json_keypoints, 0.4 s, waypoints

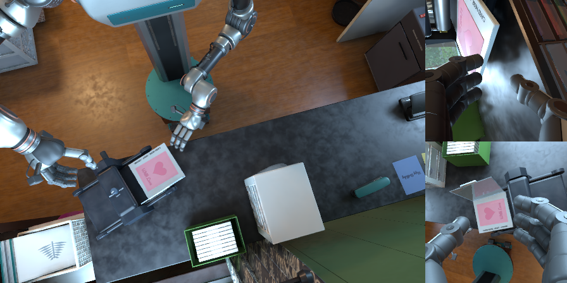R 544 -303 411, 47 32 -83, 16 -95 -27, 53, tips 0 -42 145, 23 29 147, 0 29 147, -23 29 147. L 466 -44 58, 60 -63 -49, -34 36 -87, 32, tips 0 25 145, 23 -24 147, 0 -24 147, -23 -24 147. Camera 700 34 1185, -18 5 -98, 26 97 0
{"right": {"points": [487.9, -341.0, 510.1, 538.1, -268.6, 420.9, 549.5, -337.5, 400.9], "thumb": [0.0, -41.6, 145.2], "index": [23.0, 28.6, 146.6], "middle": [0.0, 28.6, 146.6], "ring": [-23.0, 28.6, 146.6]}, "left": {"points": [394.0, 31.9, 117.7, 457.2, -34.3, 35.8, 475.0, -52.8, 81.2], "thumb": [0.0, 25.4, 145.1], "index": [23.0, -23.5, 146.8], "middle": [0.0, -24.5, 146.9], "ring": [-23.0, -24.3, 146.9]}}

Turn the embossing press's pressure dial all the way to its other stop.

{"right": {"points": [528.4, -315.3, 442.0, 577.9, -276.2, 336.0, 556.1, -327.8, 322.4], "thumb": [0.0, -28.6, 144.2], "index": [23.0, 22.7, 146.1], "middle": [0.0, 22.7, 146.1], "ring": [-23.0, 22.7, 146.1]}, "left": {"points": [343.4, 44.0, 164.5, 405.3, -10.1, 73.3, 428.4, -30.0, 115.8], "thumb": [0.0, 25.1, 145.0], "index": [23.0, -23.1, 146.8], "middle": [0.0, -24.0, 146.8], "ring": [-23.0, -24.1, 146.9]}}
